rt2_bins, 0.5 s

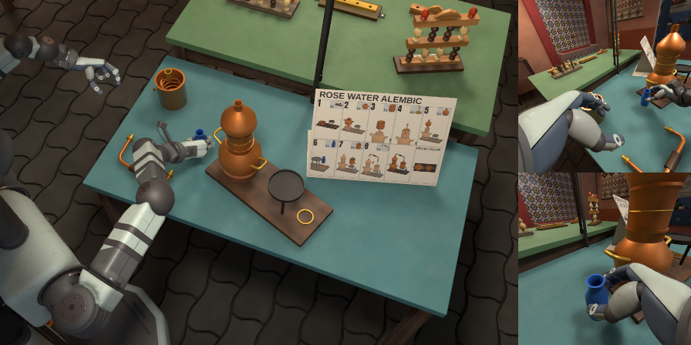R 634 112 84, 55 53 -64, 69 -72 0, 32, tips 12 16 104, 20 61 105, 5 60 105, -8 35 49. L 492 352 236, 0 -65 -76, -100 -1 1, 45, tips 12 -11 105, 20 -68 106, 5 -68 105, -8 -34 55. Base. Camera 120 -707 1427, 36 38 -85, 74 -67 1

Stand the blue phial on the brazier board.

0 106 111 131 128 128 126 201 128 128 128 128 128 128 128 128 128 128 129 127 128 128 128 128 128 128 113 128 128 128 128 128 128 128 128 128 128 128 128 128 128 128
